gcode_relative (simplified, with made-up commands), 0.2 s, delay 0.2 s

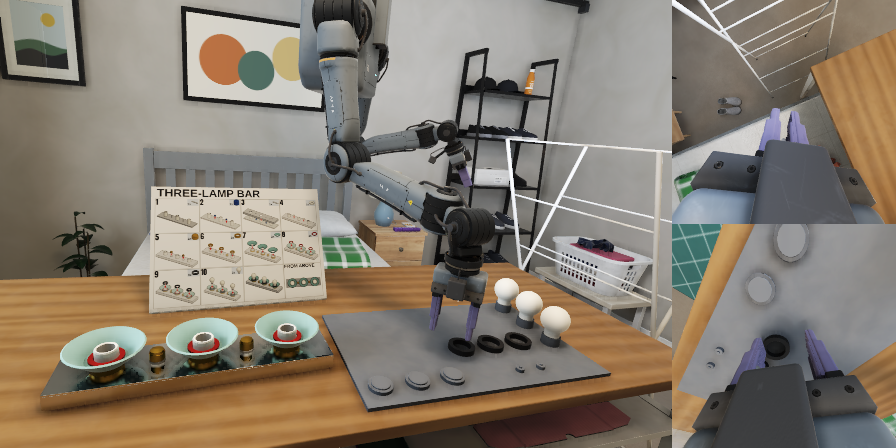R 377 -472 72, -1 0 -100, -98 20 1, 58. L 438 301 271, 48 13 -87, -4 -98 -17, 14. Base. Camera 292 -1194 446, -22 94 -26, 97 24 8

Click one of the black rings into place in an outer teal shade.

T1 G91 G1 X5.4 Y5.9 Z-10.7 A0.2 B0.0 C-0.5 S58.2
